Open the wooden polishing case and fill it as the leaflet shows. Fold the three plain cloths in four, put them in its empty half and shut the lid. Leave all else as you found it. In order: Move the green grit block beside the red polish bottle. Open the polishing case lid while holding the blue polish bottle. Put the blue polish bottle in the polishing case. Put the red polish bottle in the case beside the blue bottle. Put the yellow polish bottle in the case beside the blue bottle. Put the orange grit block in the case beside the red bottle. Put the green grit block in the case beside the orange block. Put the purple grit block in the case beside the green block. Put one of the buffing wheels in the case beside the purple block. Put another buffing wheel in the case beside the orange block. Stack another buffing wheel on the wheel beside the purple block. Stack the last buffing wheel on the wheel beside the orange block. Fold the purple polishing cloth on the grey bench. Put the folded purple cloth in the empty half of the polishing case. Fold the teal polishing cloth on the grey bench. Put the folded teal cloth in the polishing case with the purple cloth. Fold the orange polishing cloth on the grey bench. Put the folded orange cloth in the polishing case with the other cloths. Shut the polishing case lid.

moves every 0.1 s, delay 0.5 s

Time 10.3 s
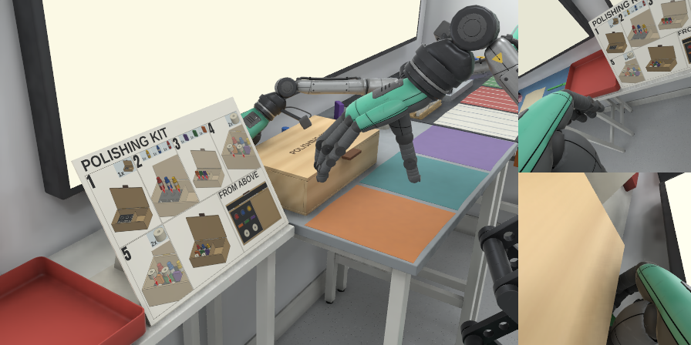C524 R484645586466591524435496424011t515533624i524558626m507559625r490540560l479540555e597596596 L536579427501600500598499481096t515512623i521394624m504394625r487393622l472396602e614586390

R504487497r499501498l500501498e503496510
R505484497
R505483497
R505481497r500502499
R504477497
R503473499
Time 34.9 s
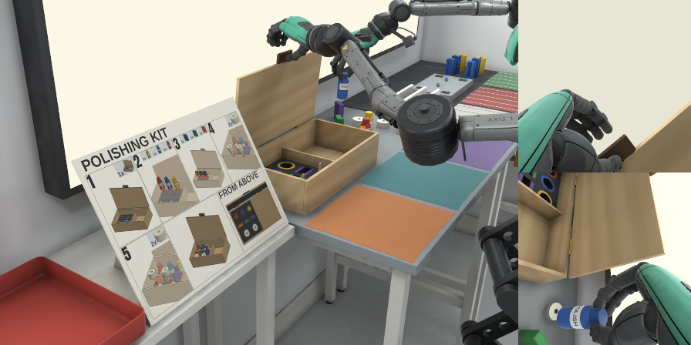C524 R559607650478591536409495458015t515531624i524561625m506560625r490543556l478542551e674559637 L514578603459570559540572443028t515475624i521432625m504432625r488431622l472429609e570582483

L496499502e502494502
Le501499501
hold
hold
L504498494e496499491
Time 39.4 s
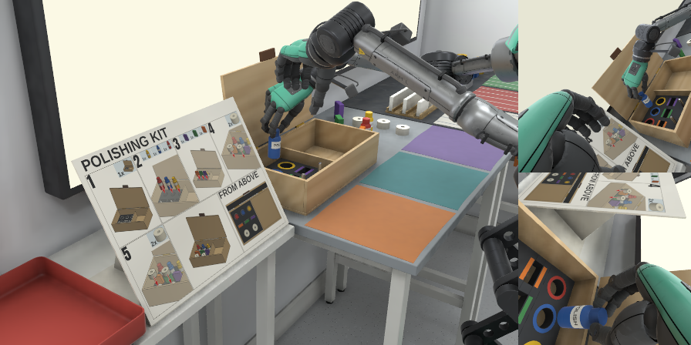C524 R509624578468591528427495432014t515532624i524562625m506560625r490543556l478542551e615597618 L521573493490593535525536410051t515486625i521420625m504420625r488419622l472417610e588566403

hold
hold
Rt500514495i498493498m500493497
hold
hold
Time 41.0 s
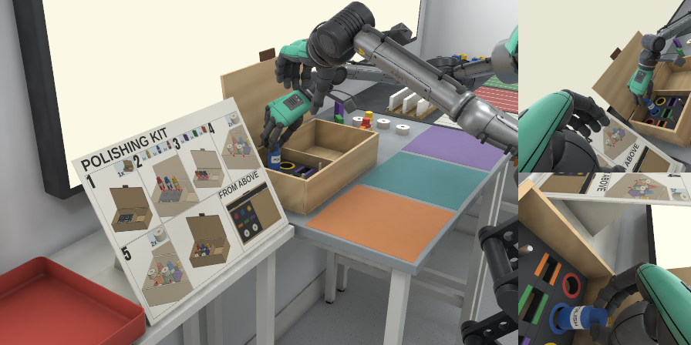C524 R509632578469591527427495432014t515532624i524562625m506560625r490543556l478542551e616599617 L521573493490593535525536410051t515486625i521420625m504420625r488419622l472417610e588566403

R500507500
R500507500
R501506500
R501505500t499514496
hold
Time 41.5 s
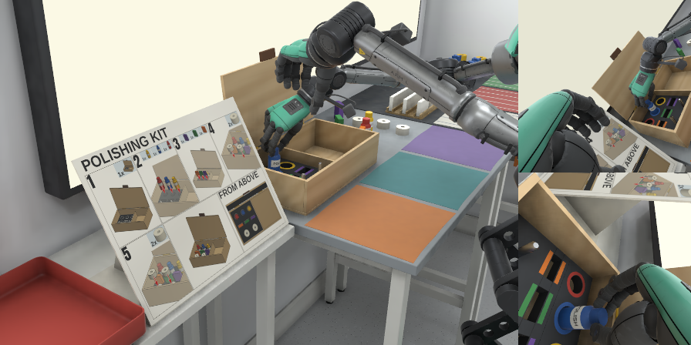C524 R509635578469591527427495432014t515532624i524562625m506560625r490543556l478542551e616601617 L521573493490593535525536410051t515486625i521420625m504420625r488419622l472417610e588566403

R500501500
hold
hold
Rt500507498i500497499m500496498
Rt501500500i500501500m500499500
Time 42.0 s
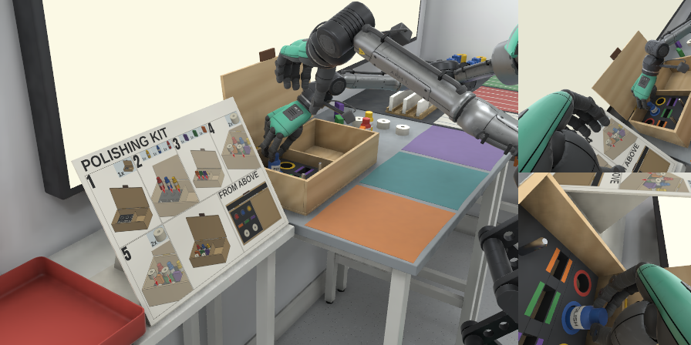C524 R509638578469591527427495432014t514531624i524561625m506560625r490543556l478542551e617602617 L521573493490593535525536410051t515486625i521420625m504420625r488419622l472417610e588566403

Rt500499500m500501500
Rt500499500i500502500m500502500
Rt500498500i500502500m500502500
Rt500497500i500503500m500503500
Rt500495500i500505500m500506500r500498504l500499503
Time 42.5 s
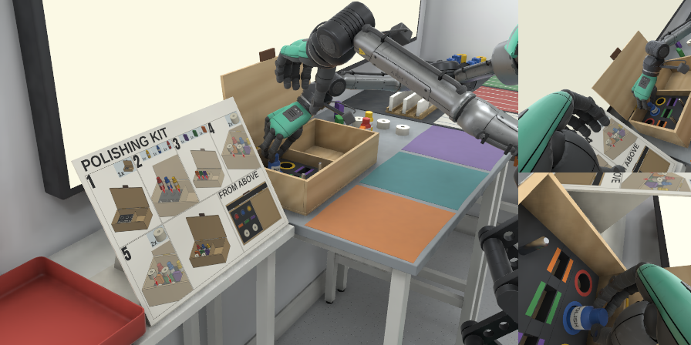C524 R509638578469591527427495432015t514531624i524561625m506560625r490543556l478542551e617602617 L521573493490593535525536410051t515486625i521420625m504420625r488419622l472417610e588566403

Rt501497500
Rr500498507l501498506
Rr500500504l500499503
Rr500500504
Rm501500500r500500502l500500502
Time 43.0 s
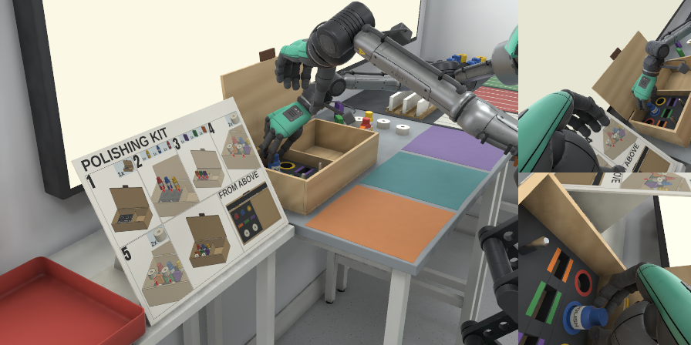C524 R509638578469591527427495432023t514527624i524566625m506565626r490543556l478541551e617602617 L521573493490593535525536410051t515486625i521420625m504420625r488419622l472417610e588566403

Rr500500502
Rr500500502
Rl500500502
R500499500r500499501
R501495499r500499501
R502490499t500499500i500501500m500501500l501500501
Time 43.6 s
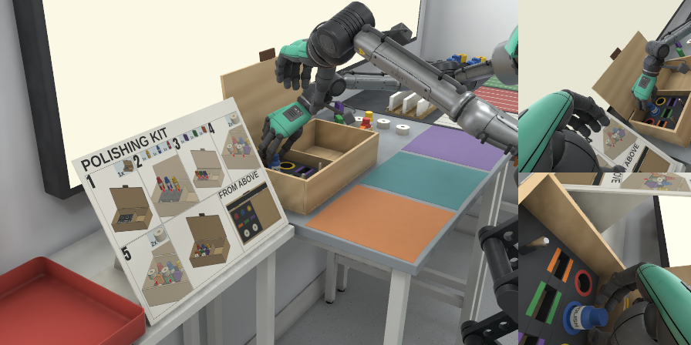C524 R509638578469591527427495432028t515525624i524568625m507568626r490541565l478539558e617602617 L521573493490593535525536410051t515486625i521420625m504420625r488419622l472417610e588566403

R503483498
R504478499i500502500m500502500
R506476501500502500500i500501500e501490507
R510478506499504500500t501498500i500502500
R519483516497509500500i500501500
R527486528496514500500i500502500m500501500
R533489535495517499500t500499500i500501500
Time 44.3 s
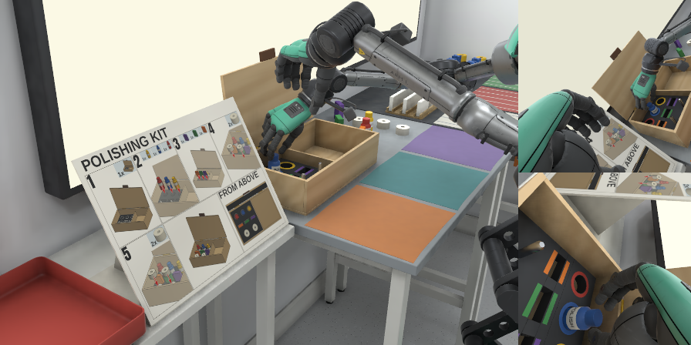C524 R510634578469591527427495432030t515524624i524569625m507569626r490540566l479539560e617600617 L521573493490593535525536410051t515486625i521420625m504420625r488419622l472417610e588566403

R535488536495518499500t500498500i500501500m500502500
R535489536495519499500i500501500
R534490537496519500500
R535492538496518500500
R536494538495518500500
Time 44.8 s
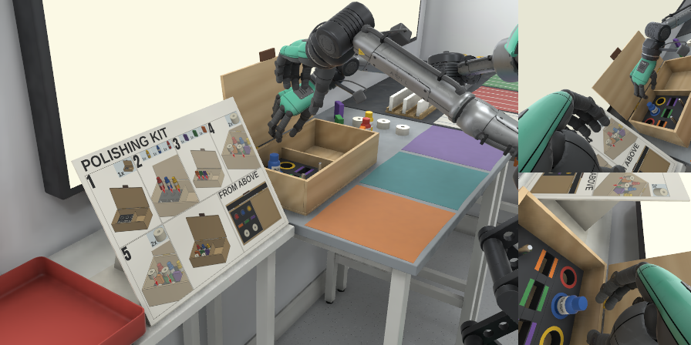C524 R518625585472592528418492444034t515523624i524571625m507571626r490540566l479539560e626596626 L521573493490593535525536410051t515486625i521420625m504420625r488419622l472417610e588566403

R536498539495518500500
R536501540496518501500
R537503541496518501500
R537503541496518502500
R537503541496518502500
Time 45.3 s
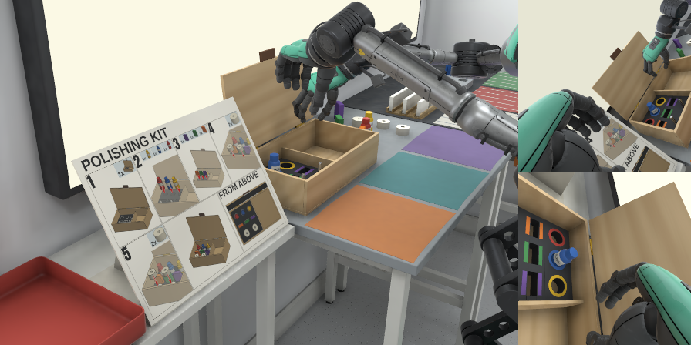C524 R538620605482594527404488476037t515521624i524573625m507572626r490540566l479539560e646588635 L521573493490593535525536410051t515486625i521420625m504420625r488419622l472417610e588566403

R537503540496518501500e534452493
R537503541495518501500e532460490
R535505540496517501500e527465488
R531507536497513501500e521473489
R526514529498509500500
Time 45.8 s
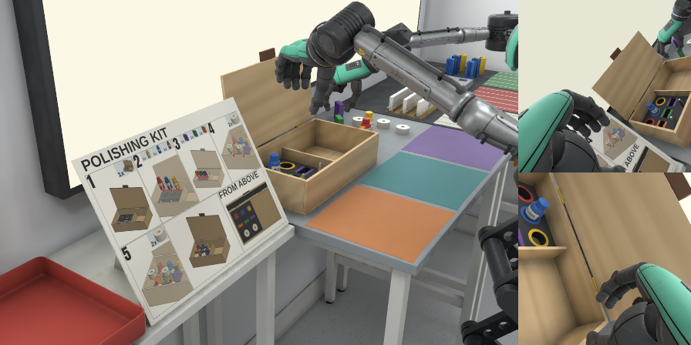C524 R555621623487596525401485504037t515521624i524573625m507572626r490540566l479539560e667566638 L521573493490593535525536410051t515486625i521420625m504420625r488419622l472417610e588566403

R518515524 L500499500
R515519520
R511516516
R508512511
R504506506
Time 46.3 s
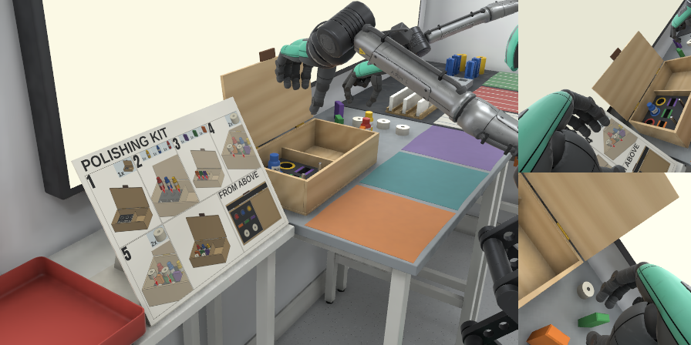C524 R573624644491597522407484533037t515521624i524573625m507572626r490540566l479539560e680550633 L521573493490593535525536410051t515486625i521420625m504420625r488419622l472417610e588566403

hold
hold
hold
R500502500
R499506500
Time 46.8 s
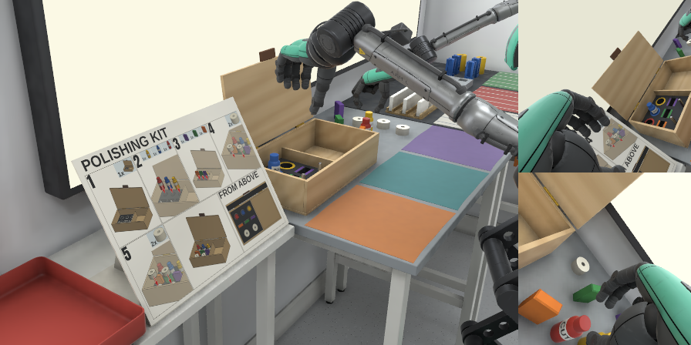C524 R578631651492597522407484534037t515521624i524573625m507572626r490540566l479539560e681549632 L521573493490593535525536410051t515486625i521420625m504420625r488419622l472417610e588566403

R499510500
R499512500t500501500m500499500
R499512500i500499500
R499511500i499500500
R499510500t500501500i500499500
R499508500m500499500
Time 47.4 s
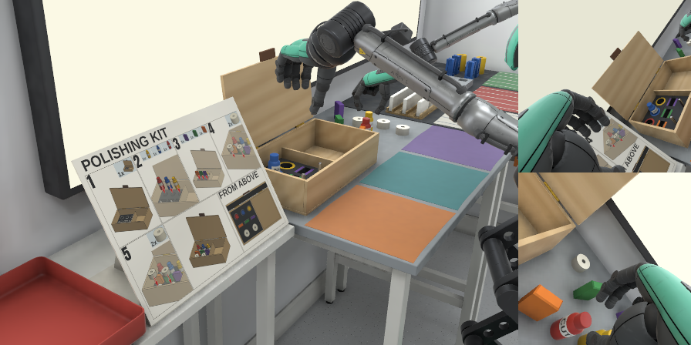C524 R578633651492597522407485534037t515521624i524573625m507572626r490540566l479539560e680550633 L521573493490593535525536410051t515486625i521420625m504420625r488419622l472417610e588566403

R500506500i500499500
R500504500i500499500
R500503500
R500501500
hold
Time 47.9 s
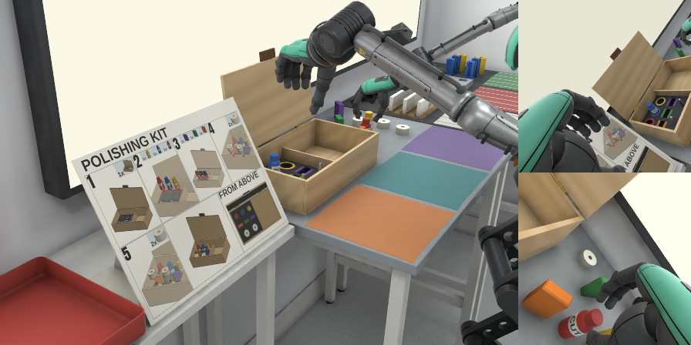C524 R578639651492597522407485534035t515522624i524572625m507572626r490540566l479539560e679554634 L521573493490593535525536410051t515486625i521420625m504420625r488419622l472417610e588566403

Rt500502500i500498500m500496500
Rt500505500i500495500m500494500
hold
Rt500504500i500495500m500494500
Rt500504500i500495500m500494500
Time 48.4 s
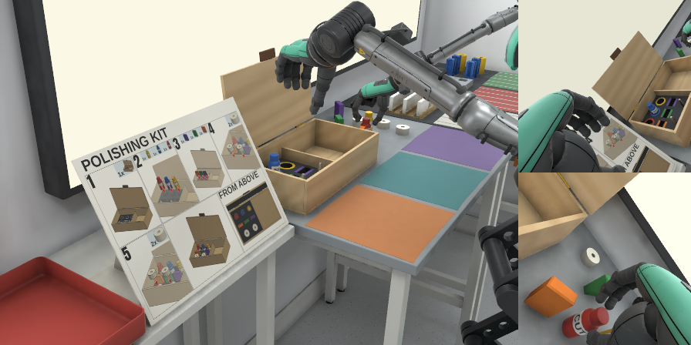C524 R578640651492597522407485534034t515522624i524571625m507571626r490540566l479539560e678554635 L521573493490593535525536410051t515486625i521420625m504420625r488419622l472417610e588566403

Rt500504500i500495500m500494500
Rt499504500i500495500m500494499
Rt499499500i500495500m500499499
Ri500495500
Rt500505499i500499500m499497499
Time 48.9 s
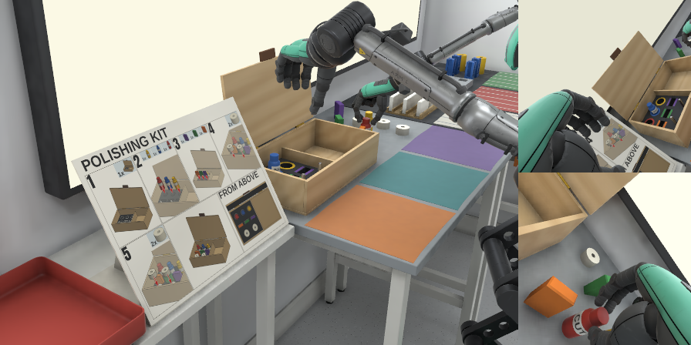C524 R578640651492597522407485534019t516528624i524564625m507562626r490540566l479539560e678554635 L521573493490593535525536410051t515486625i521420625m504420625r488419622l472417610e588566403

Rt501512497i499498498m499494498r500500498l500500498
Ri499499499r500500497
Rt501511497i499496498l501500497
Rm500494498r500500497
Rr500500497l501500498
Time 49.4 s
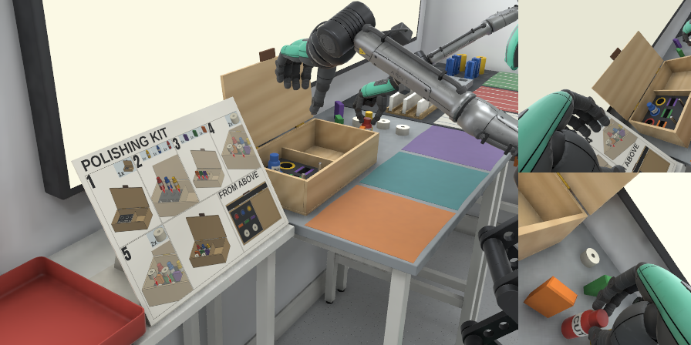C524 R578640651492597522407485534017t515527625i524559626m507560625r490540566l479539560e678554635 L521573493490593535525536410051t515486625i521420625m504420625r488419622l472417610e588566403

Rl500500498
Rr500500497l500500498
hold
R500497500r500500497l500501498
R500492500
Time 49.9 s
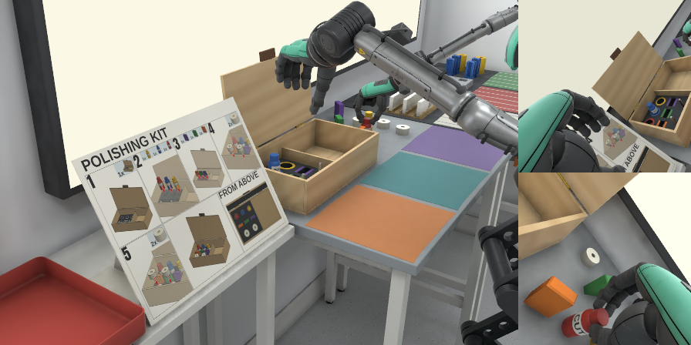C524 R578640651492597522407485534015t515530624i524560625m506559626r490540562l479539556e678554635 L521573493490593535525536410051t515486625i521420625m504420625r488419622l472417610e588566403

R500484500
R501478499m500494497r500501498l500501498
R500473498
R498471496
R493468492r499501499l500501499
R487465485
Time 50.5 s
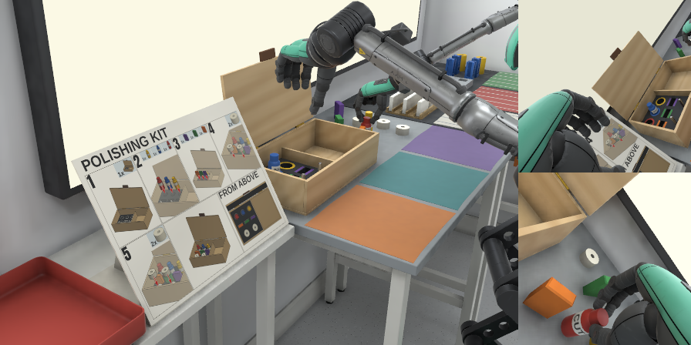C524 R578638651492597522407485534015t515530624i524560625m506559626r490540558l479540553e679553634 L521573493490593535525536410051t515486625i521420625m504420625r488419622l472417610e588566403

R482463479t500512497i499495499r499502499
R479464475t500514496m499493497
R477470471t501515496i499494498m499492497
R472481465
R468491458
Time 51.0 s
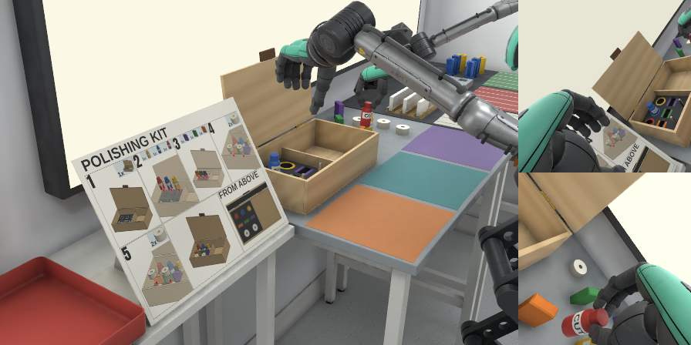C524 R576625649492597522407485534015t516530624i524560625m507559625r490541556l478542551e681547632 L521573493490593535525536410051t515486625i521420625m504420625r488419622l472417610e588566403

R465498455
R465500454
R465500454e438573493
R465500452e437558484
R464500451e436542477
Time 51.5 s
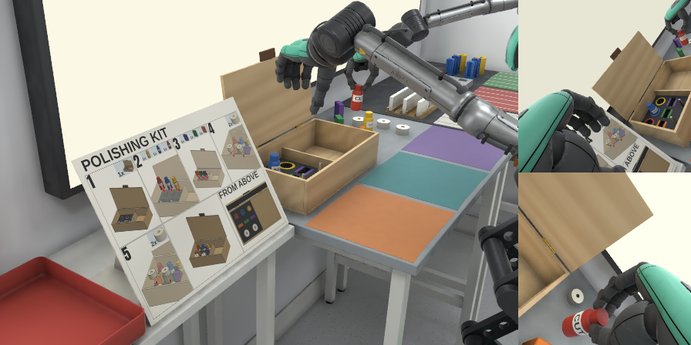C524 R562610632492597522407485534014t516530624i524560625m506559625r490543556l478542551e671559637 L521573493490593535525536410051t515486625i521420625m504420625r488419622l472417610e588566403

R464500451
R465500451t499510497i499496499m500494497
R465500452
R465500452
R465500456
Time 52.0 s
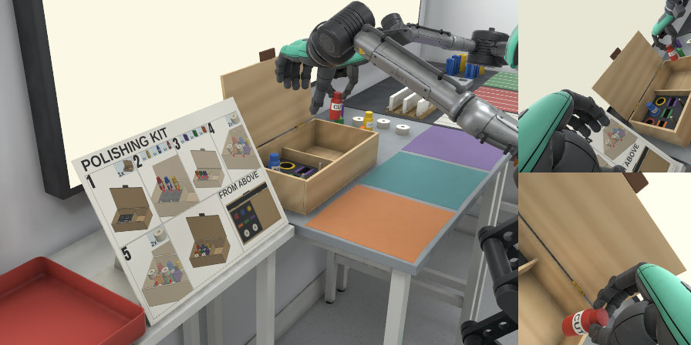C524 R545610609492597522407485534014t516530624i524560625m506558625r490543556l478542551e641591634 L521573493490593535525536410051t515486625i521420625m504420625r488419622l472417610e588566403

R466501461t500512497
R466503467t500514496i499495498m500493497
R467504471t500515496i499494498m500492497e472495472
R467505474e475493473
R468505476
